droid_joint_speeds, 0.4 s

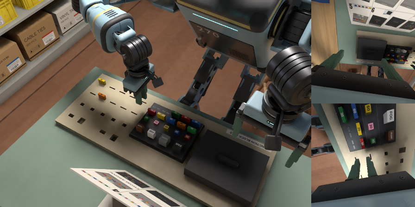R joints 134 28 -99 108 97 -83 -18, 476 -87 82, 0 1 -100, 99 11 1, 20. L joints 153 47 -97 80 108 -107 35, 555 332 286, 0 0 -100, 0 -100 0, 110. Torso joints 299. Camera 941 368 819, -49 -42 -76, -61 79 -3

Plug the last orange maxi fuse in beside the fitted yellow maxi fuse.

[0.03, 0.58, -0.06, -0.02, -0.02, -0.05, -0.59, 0.82, 0.01, 0.00, 0.00, -0.01, 0.00, -0.01, 0.00, 0.00, -0.004]
